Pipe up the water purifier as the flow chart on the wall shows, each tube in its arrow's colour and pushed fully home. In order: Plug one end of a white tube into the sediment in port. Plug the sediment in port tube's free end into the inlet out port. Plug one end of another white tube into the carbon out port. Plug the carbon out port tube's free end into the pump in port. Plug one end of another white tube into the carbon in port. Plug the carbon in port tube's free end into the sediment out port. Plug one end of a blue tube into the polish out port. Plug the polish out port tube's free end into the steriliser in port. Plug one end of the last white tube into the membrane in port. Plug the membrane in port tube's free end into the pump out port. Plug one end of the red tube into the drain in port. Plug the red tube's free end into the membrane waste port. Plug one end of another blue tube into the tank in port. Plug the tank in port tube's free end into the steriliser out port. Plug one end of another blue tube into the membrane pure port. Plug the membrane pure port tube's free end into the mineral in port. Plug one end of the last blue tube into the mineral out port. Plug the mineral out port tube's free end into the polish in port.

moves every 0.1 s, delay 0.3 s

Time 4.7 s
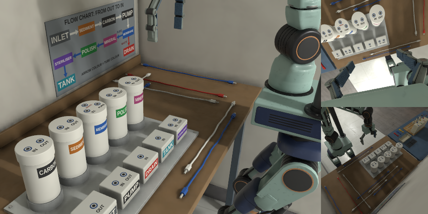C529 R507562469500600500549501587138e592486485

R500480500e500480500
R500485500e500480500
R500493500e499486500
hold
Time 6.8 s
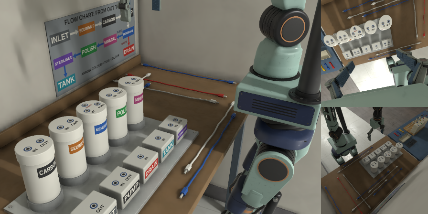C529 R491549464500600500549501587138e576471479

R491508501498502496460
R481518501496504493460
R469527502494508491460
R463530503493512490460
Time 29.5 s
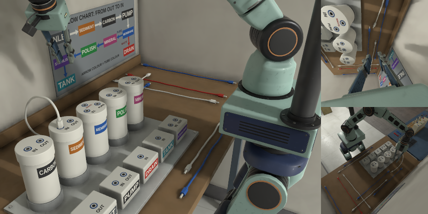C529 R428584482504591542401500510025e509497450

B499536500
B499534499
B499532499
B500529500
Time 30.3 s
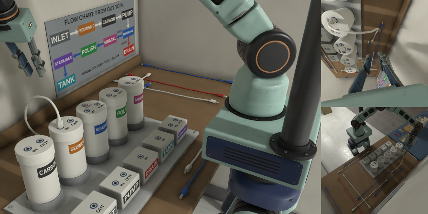C529 R415584457504591542401500510025e495498423

B500511500
B500508500
hold
hold
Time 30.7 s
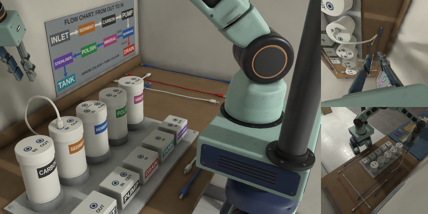C529 R410584449504591542401500510025e491498416

hold
hold
hold
hold
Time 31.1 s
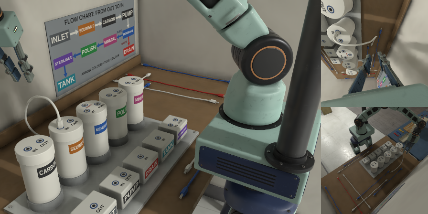C529 R410584448504591542401500510025e490498414

hold
R501511506500504500500
R502522514499509500500
R502532522498513500500
R501536526498516501500
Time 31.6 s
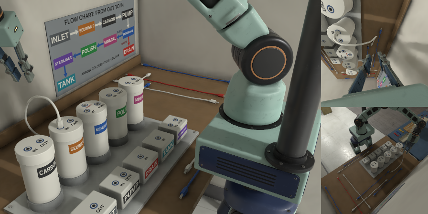C529 R410584448504591542401500510025e490497414

R502541530499520501500
R503545533500522500500
R504548533501522500500
R505549531503520499500
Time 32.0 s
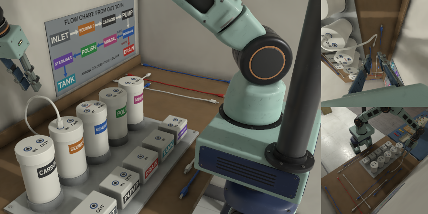C529 R410596456511592539404500528025e484505418

R507550528504519498500
R508551525505517497500
R509547521505513496500
R509543516504510496500
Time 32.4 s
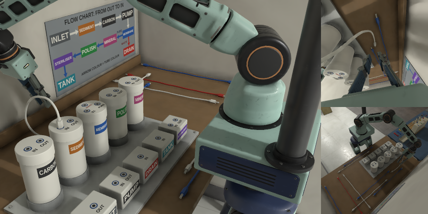C529 R412617470524591534418500557025e474523426

R508536513504505497500
R506531509503501497500
R503525504
R501519501501500500500
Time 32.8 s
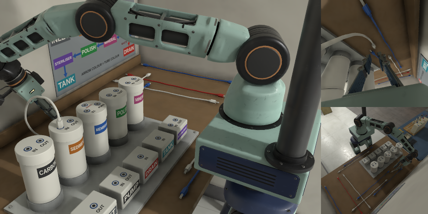C529 R415637479537587533432501574025e468547432

R500510500
hold
R499501500
hold
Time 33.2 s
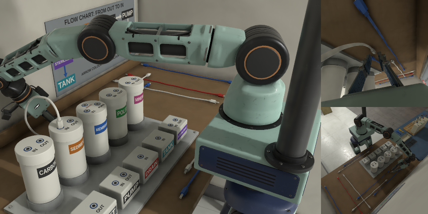C529 R417649482540585535433500575025e468558434

hold
hold
R500501499497497503497
R500502499494494505500
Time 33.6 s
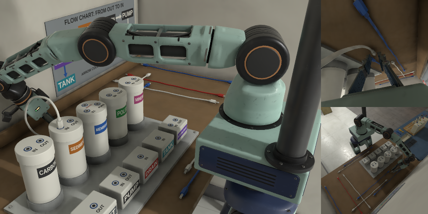C529 R417650482540585535433500575025e468559434

R500501498493493506500
R500503498494493506500
R500507498496496504500
R500511499
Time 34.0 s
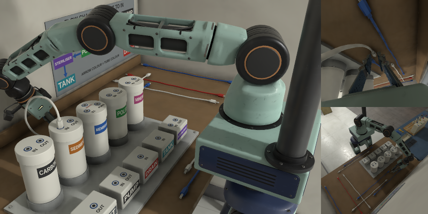C529 R417650481534588533429501571022e468552434

R499511500
R499508500
R501504500
hold
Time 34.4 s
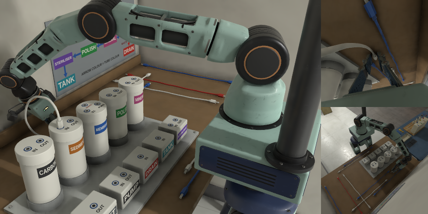C529 R417654481528591530426501567022e469546435

R501503500500500500500
R501503500500500500478
hold
hold
